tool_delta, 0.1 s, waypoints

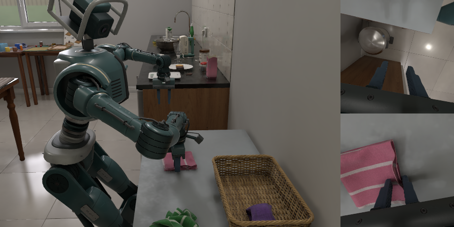R 19 621 1042, 0 99 12, 10 12 -99, 23. L -38 504 1497, 0 100 0, -100 0 -1, 40. Base. Camera 1395, 0 36 93, 100 1 0

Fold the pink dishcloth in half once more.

R500489506506500500489 L500500500500500500500 B500500500
